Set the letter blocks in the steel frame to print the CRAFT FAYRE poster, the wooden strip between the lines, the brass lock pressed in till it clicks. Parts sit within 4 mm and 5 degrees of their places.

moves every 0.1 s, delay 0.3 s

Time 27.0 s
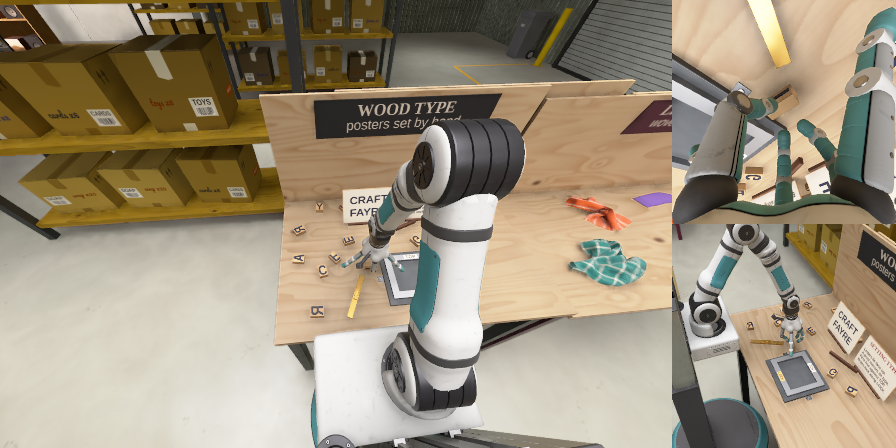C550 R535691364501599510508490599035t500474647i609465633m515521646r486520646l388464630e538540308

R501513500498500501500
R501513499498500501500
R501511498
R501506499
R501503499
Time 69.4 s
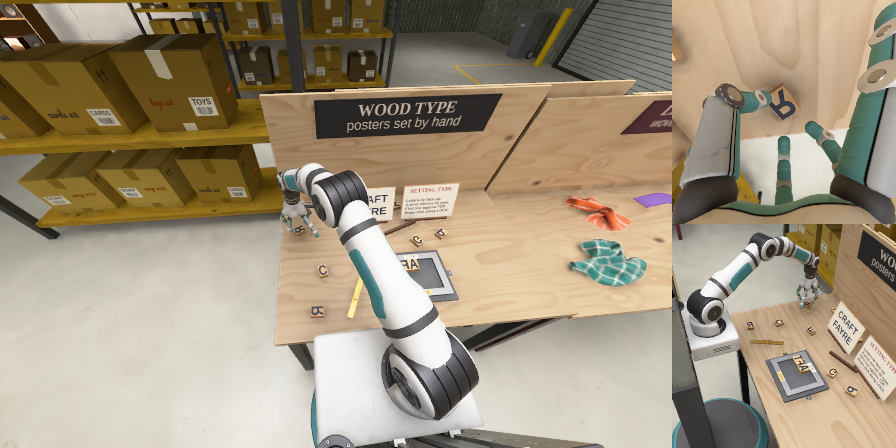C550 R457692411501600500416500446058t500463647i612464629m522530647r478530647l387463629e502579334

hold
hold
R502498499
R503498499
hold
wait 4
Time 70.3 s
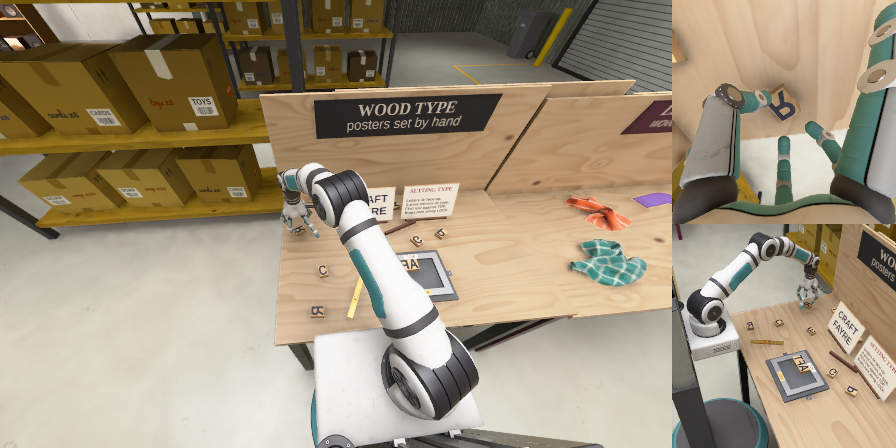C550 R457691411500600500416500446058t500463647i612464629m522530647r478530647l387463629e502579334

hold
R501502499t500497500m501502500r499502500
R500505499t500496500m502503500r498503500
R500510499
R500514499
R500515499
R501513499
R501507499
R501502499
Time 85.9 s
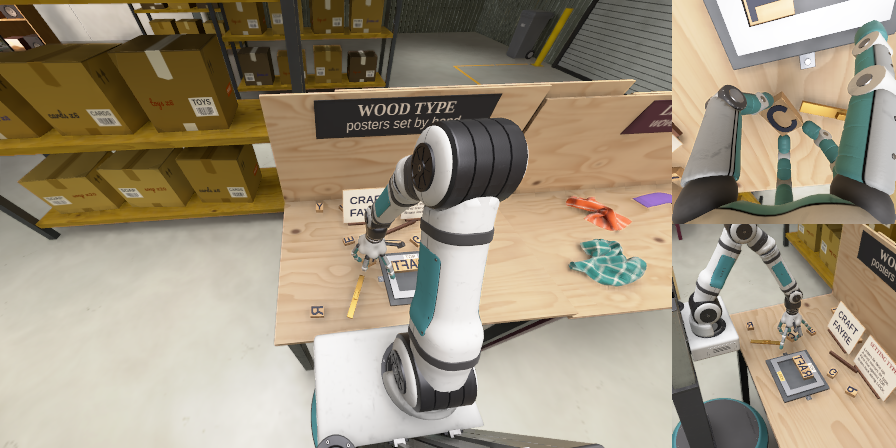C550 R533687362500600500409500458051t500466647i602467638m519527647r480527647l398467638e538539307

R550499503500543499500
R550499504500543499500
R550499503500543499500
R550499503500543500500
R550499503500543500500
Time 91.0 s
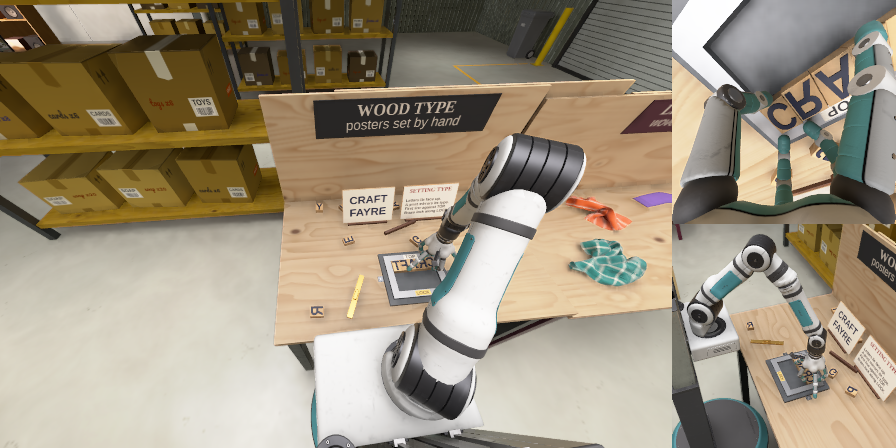C550 R595696367500600500490500600054t500465647i602467638m520528647r480528647l398467638e568549316

R483490541500492500500i505499496
R480495550500490500500l497499497
R478499554500489500500
R478499555501489500500i504499496l499500499
R478500553501489500500
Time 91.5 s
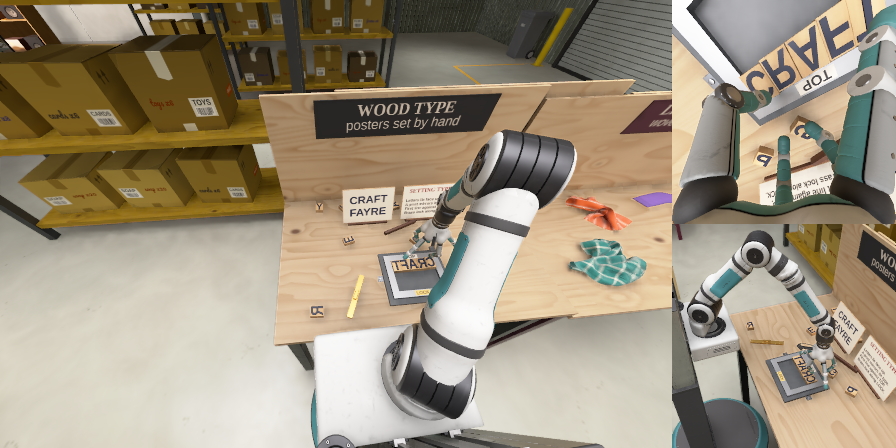C550 R590687380500600500481500598057t500463647i610464632m521529647r479529647l389464631e564549317

R480502548501490500500
R484506537501492500500i502499497
R489508526501495500500
R494509515501497501500
R498508506i502499498
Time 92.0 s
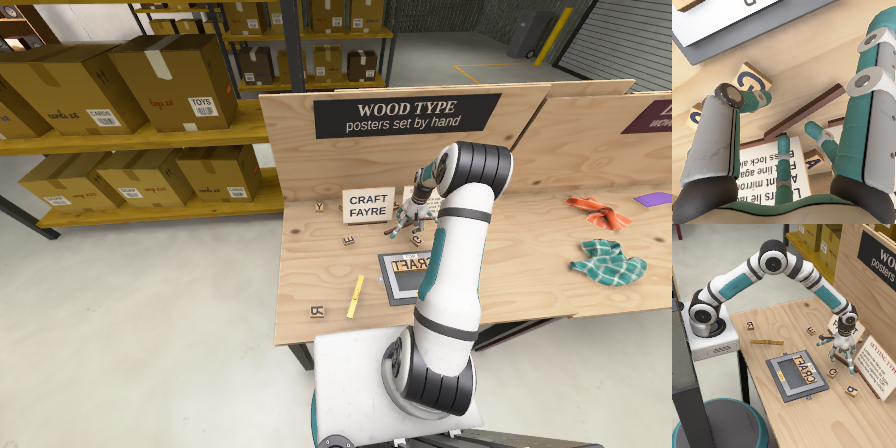C550 R579688409500600499462501592057t500463647i610465632m521529647r479529647l387464629e559562332

R500505500i502499498
hold
hold
hold
hold
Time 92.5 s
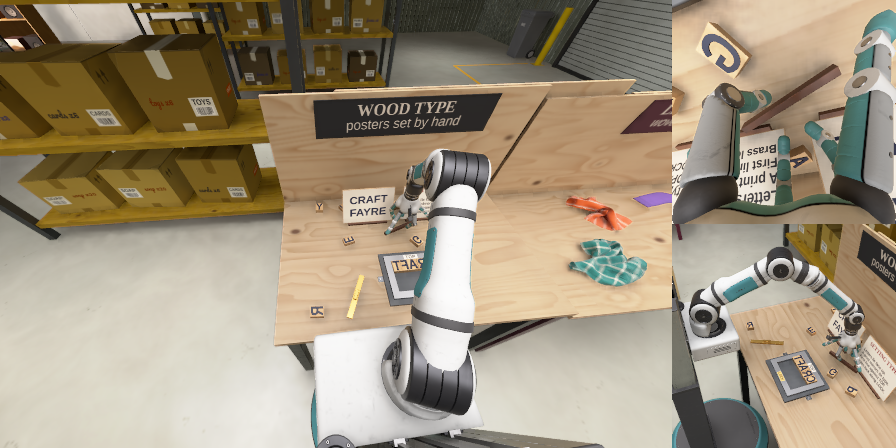C550 R575692417500600500457500590057t500463647i608465634m521529647r479529647l387464629e558568337

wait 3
R500500500t500505500i505498495m498497500r503497500
R500502500t500508500m496494500r505494500
R500504499t500511500m494491500r506491500
R500505498t500511500i504499496m493490500r507490500
R500505499t500506500m497495500r503495500
R500506499t500506499m497495499r504495499
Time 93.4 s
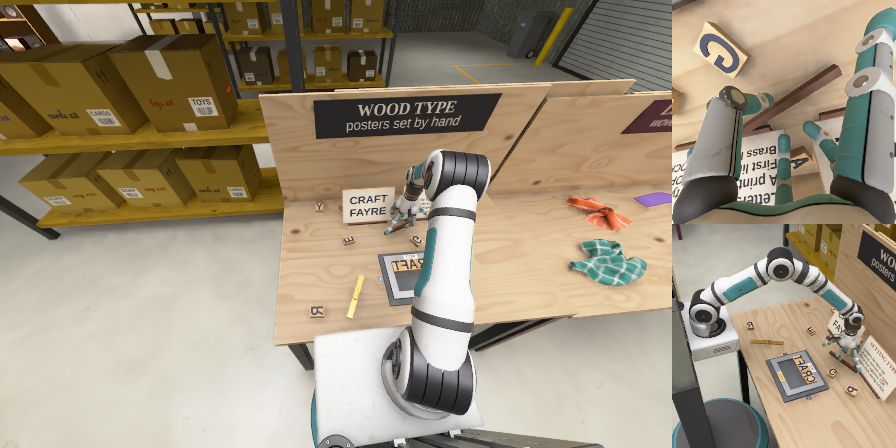C550 R575693417500600500457500590048t500469647i609464633m519526647r482526647l387464629e558569337

R499508499t500504498i503499497
R499509499t500509495i501500499m495493496r505493496l503501503
R500510499t500501500i504499497m498498500r501499500l500499500
R500510499t500503499i503499497m498498499r502497499l501500501
R500507499t500506497i500500499m496496497r504495497l503501503
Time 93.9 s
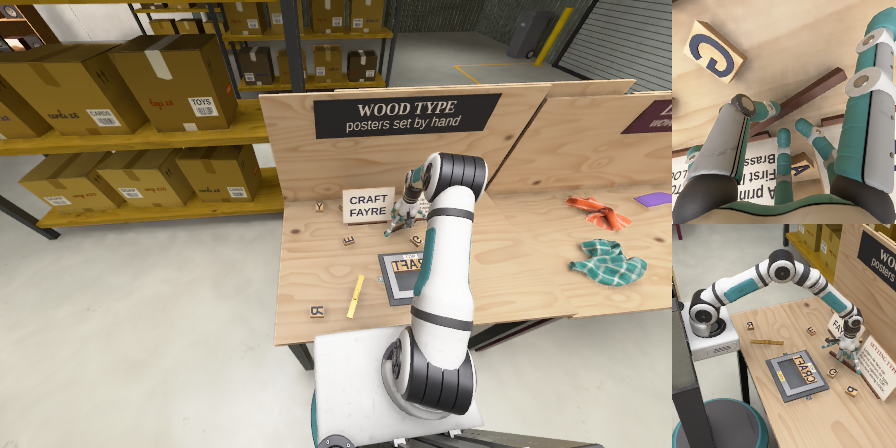C550 R575697417500600500457500590027t500479646i609464632m513518646r488517646l387464629e558571338

R500502500t500498502i502499498m501501501r499501501l499500499
Rt500499501i501500499m500499500r500499500l499500499
R500499499t500501500i496501504m499498500r501498500l502501502
Rt500497501i501500499m501502501r498503501l497499497
Rl497499497
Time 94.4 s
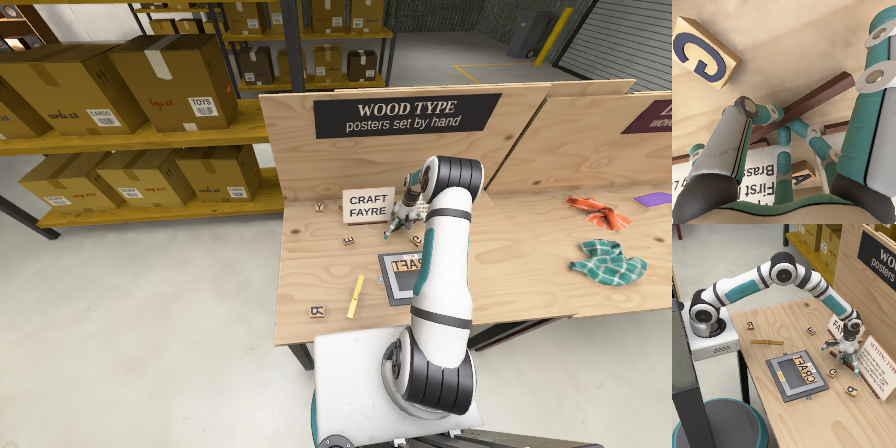C550 R575701417500600500457500590017t500484645i611464630m510514645r490513645l389464631e558573340

Rt500498502m501502502r499502502l497499497
Rt500503501m499498501r502498501
Rm498497501
Rt500505500m497496500r503496500
Rt500505500m497496500r503495500
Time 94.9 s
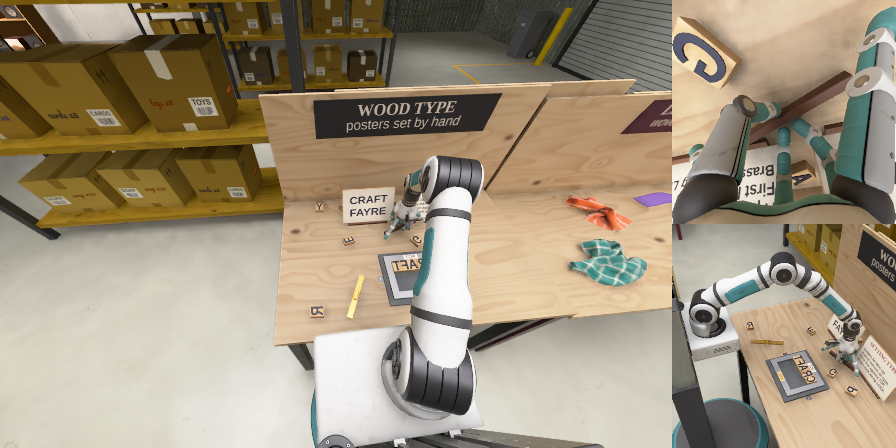C550 R575701417500600500457500590022t500481646i610465632m511516646r489516647l389464631e558573340

Rt500505500m497496500r503495500
Rt500501499m499499499r501499499
Rt500504497i502499498m498497497r502497497l499500499
Rt500505497i499500500m498496497r502496497l502501502
R501496499i498501502l503501503
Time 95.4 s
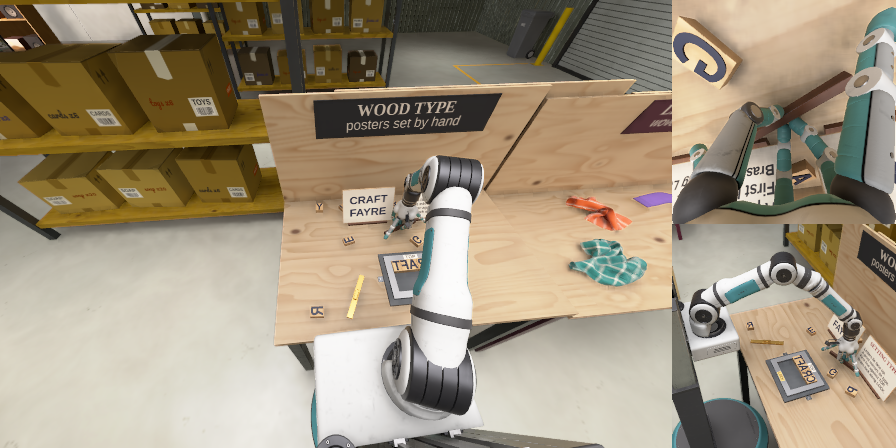C550 R575701417500600500457500590012t500486648i609465632m508512648r492511648l389464631e558573340

R500491499i497501502l504501503
R500482498i499500501l504501503
R500476496t500505497i499500501
R501474488500502499500i497501502l504501503
R502476478500504500500i498501501l504501503
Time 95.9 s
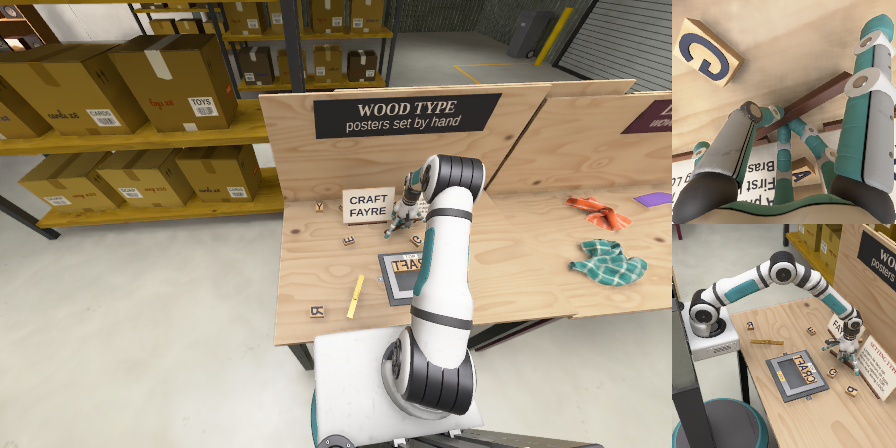C550 R575699417500600500457500590011t500486647i606466636m508511646r492511647l394466635e558572339

R503482463500506500500
R504490451499507500500i497501502
R504496442499508500500i495502503
R504498438500510500500
R504499437500510500500
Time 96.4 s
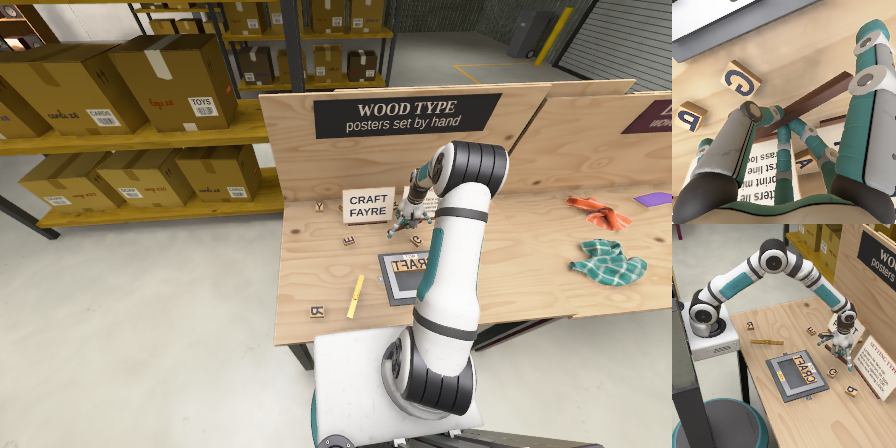C550 R576687405500600500463500593011t500487646i603467637m508511646r492511647l398467638e557560330

R504499437499510500500
R504500438499509500500
R504502443499509500500
R503505453499507500500
R502508465500505500500
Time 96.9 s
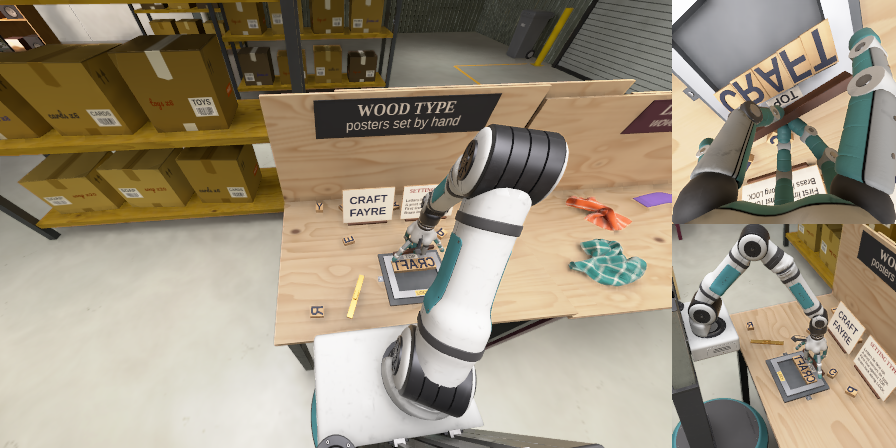C550 R578687372500600500481500598011t500486646i598469640m508511646r492511647l399467639e558545314

R501509479500503500500
R501508490
R501505497499501500500
hold
R500500499
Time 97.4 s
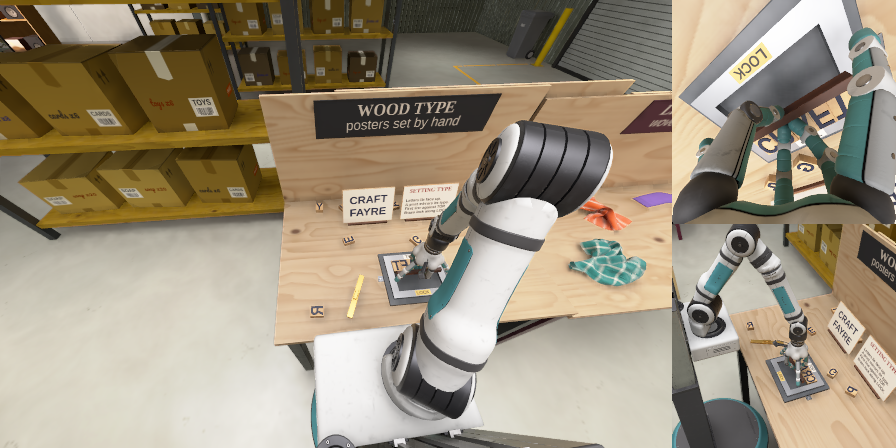C550 R579691353500600501491500600011t500486646i598469640m508511646r492511647l399467639e559540305

hold
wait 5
R500501499
R500503499
R500505500
R501506500
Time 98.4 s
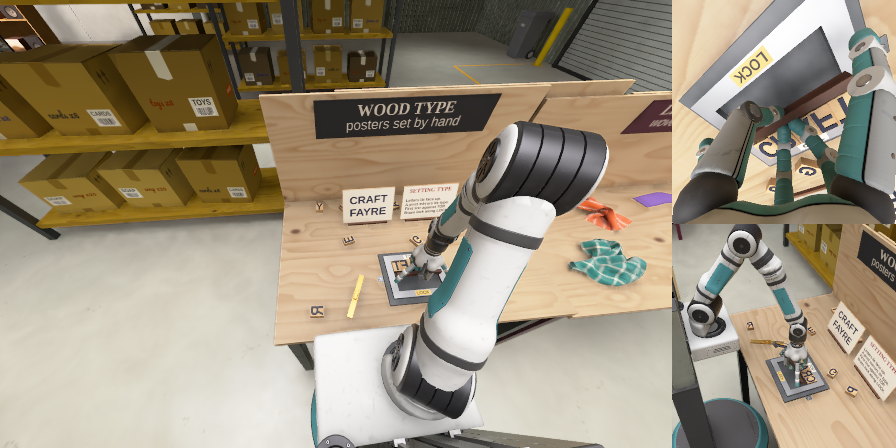C550 R579692353500600500491500600011t500486646i598469640m508511646r492511647l399467639e559541306

R501505499
R500504498
R500504499
R500505499i499500501m500496499r501495498
R500505499
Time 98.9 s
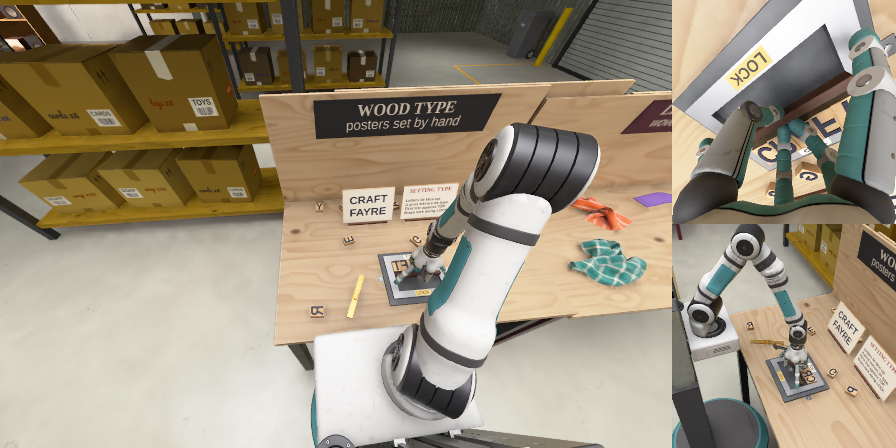C550 R579695353500600500491500600011t500486646i598469640m508511646r492511647l399467639e560542309

R500505499
R500503499
R500501499
hold
hold
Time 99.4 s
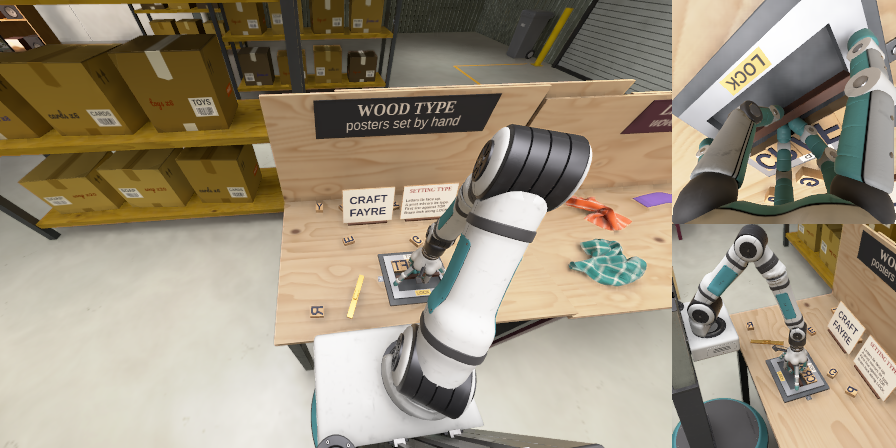C550 R579698352500600500491500600011t500486647i597469641m509511647r492511647l399467639e561544311

Rt500504498m499498499r501497498
Rt500501500m500499500r500499500
Rt500499500m501500500r500501500
Rm501501500
Rr499501500
Rt500499500m501501500
Rt500497500m502503500r497503500
Rt500497500
hold
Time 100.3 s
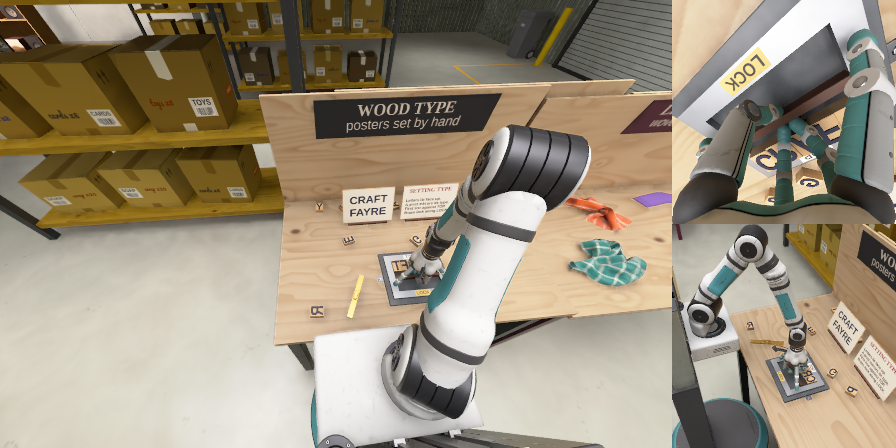C550 R579698352500600500491500600014t500485647i597469641m509512647r492512647l399467639e561544311

hold
hold
R501496500
R501493498m501501500
R501490493i506498496l496499497
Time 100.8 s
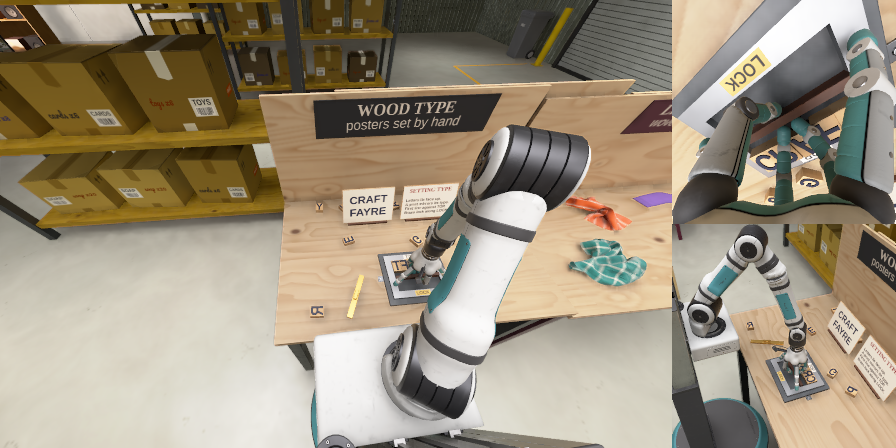C550 R579698352500600500491500600020t500482647i597469641m511514647r490514647l399467639e561544311

R501490487i510496493l492498494
R501494482i512496491m499500500l491497493
R501500480i510497492l493498494
R501505486l496499496
R501508495i504499496l497499497
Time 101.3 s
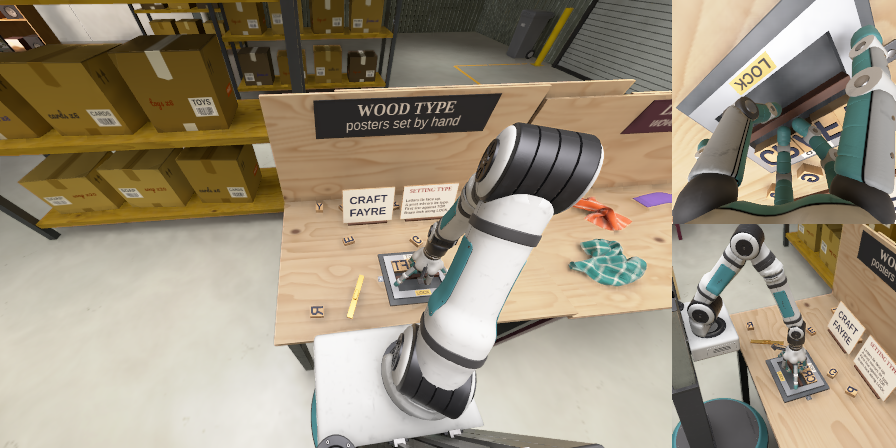C550 R579695350500600500491500600021t500482647i602467638m511515647r489515647l395466636e560541307

R500507502l496499496
R500504507l496499496
R499502508
R499501508
R500500508l496498496
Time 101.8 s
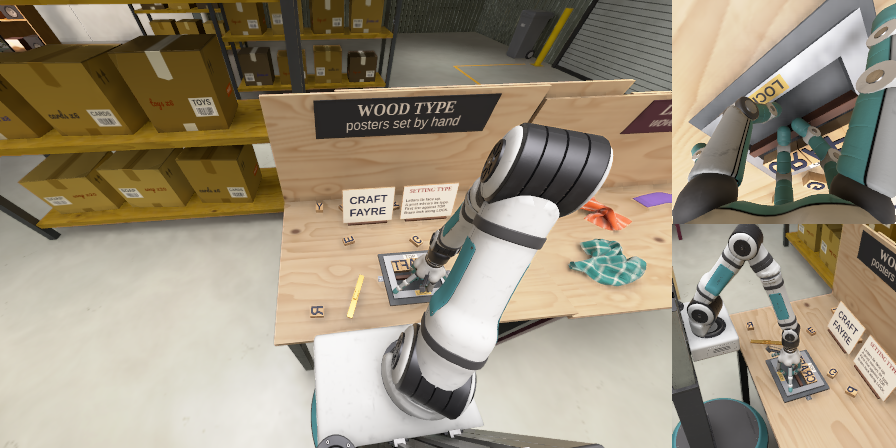C550 R580697345500600500491500600021t500482647i612464630m510515647r489515647l390465632e561542307

R500500506
R500499504
R500499502m501500500l498499498
R500499499l499500499
R500499496
